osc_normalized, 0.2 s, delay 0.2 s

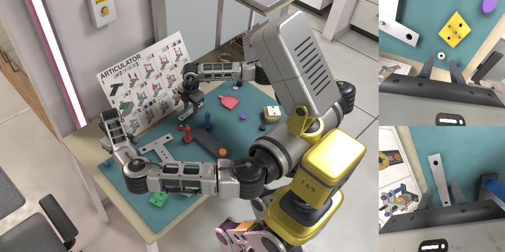R 548 -25 33, 0 0 -100, -100 -7 0, 42. L 540 345 56, -1 0 -100, -13 99 0, 38. Base. Camera -203 657 1138, 48 -43 -77, -67 -74 -1

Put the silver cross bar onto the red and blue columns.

[-0.001, -0.001, -0.007, 0.000, 0.000, 0.000, 0.23, 0.000, 0.000, 0.000, 0.000, 0.000, 0.000, 0.30, 0.000, 0.000, 0.000]
